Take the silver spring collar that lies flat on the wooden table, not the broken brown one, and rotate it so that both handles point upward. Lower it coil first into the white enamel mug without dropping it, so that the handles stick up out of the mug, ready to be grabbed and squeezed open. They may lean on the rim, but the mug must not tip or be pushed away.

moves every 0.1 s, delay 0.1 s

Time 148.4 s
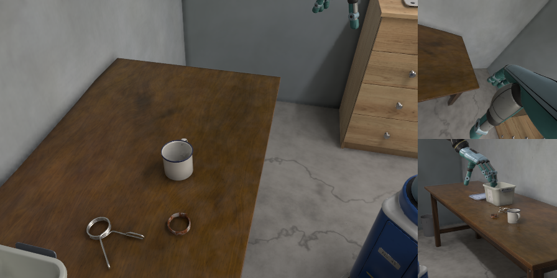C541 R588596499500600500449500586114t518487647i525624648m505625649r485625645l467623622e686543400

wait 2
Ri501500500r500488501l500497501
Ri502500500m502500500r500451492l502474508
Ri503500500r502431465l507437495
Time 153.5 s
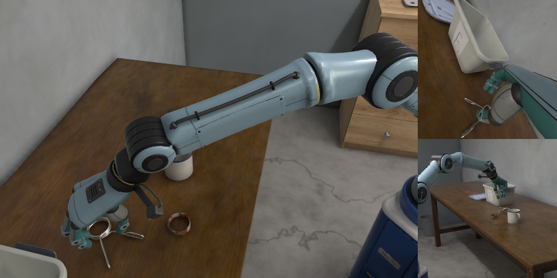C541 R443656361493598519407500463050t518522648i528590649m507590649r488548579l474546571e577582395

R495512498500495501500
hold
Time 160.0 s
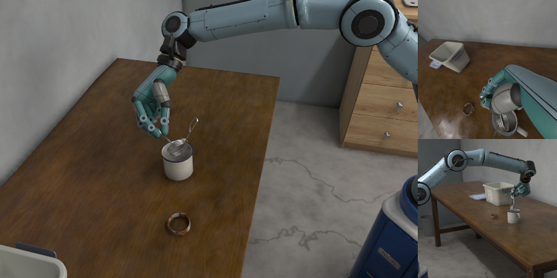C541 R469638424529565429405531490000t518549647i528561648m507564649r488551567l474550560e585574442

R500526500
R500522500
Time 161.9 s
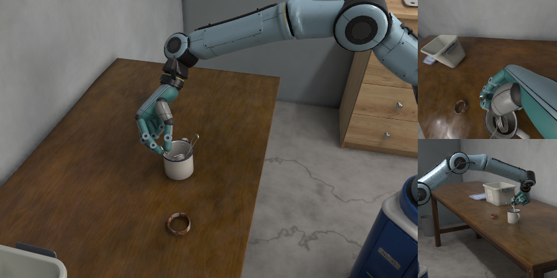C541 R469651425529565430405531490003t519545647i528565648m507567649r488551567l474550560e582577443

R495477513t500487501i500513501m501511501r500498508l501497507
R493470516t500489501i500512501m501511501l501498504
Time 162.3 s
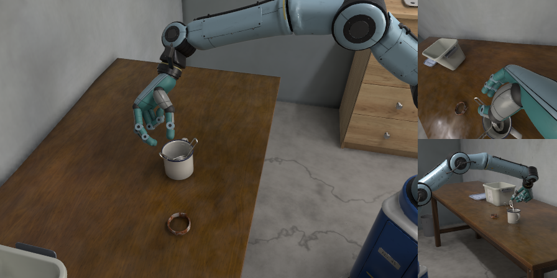C541 R467644429529565430405531490034t518530648i528581649m507581649r488548575l474547567e582577445

R494466516
R495471513l500500502
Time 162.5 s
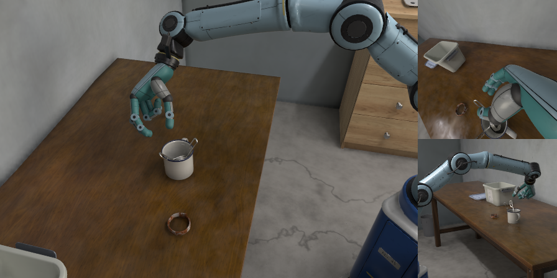C541 R466638432529565430405531490042t518526648i528585649m508586649r488548578l474547568e581578446

R496478510l500500502
R497486506
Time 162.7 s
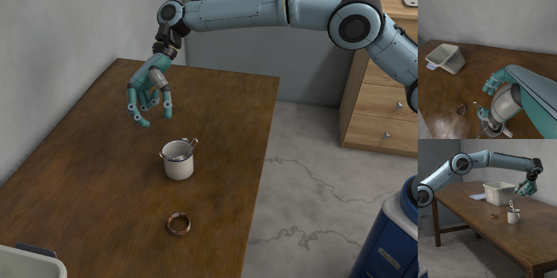C541 R465633435529565430405531490043t518525648i528586649m507586649r488548578l474547569e581578447

Rl501499501
hold
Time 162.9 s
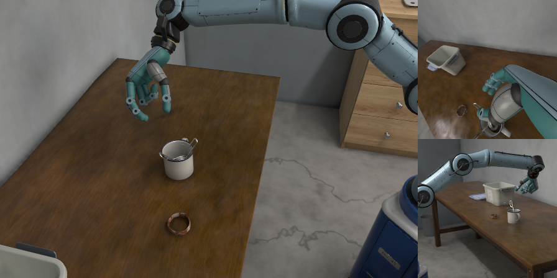C541 R464630436529565430405531490043t518525648i528586649m507586649r488548578l474547570e580579448

hold
hold
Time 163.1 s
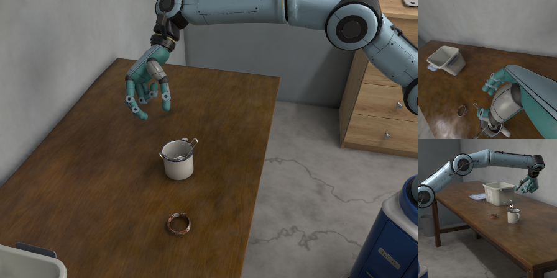C541 R464630436529565430405531490043t518525648i528586649m507586649r488548579l475546571e580579448

hold
hold
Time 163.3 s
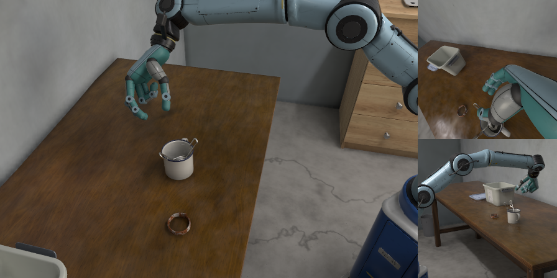C541 R464630436529565430405531490043t518525648i528586649m507586649r488548579l475546571e580579448

hold
hold
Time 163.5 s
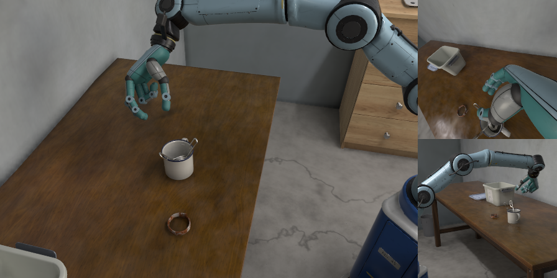C541 R464630436529565430405531490043t518525648i528586649m507586649r488548579l475546571e580579448

hold
hold
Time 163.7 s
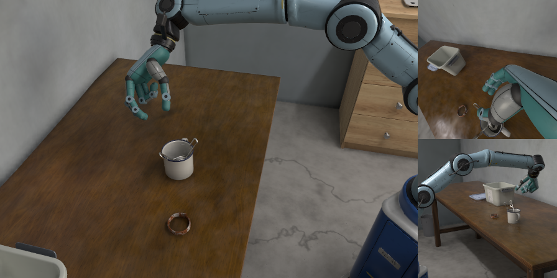C541 R464630436529565430405531490043t518525648i528586649m507586649r488548579l475546571e580579448

done
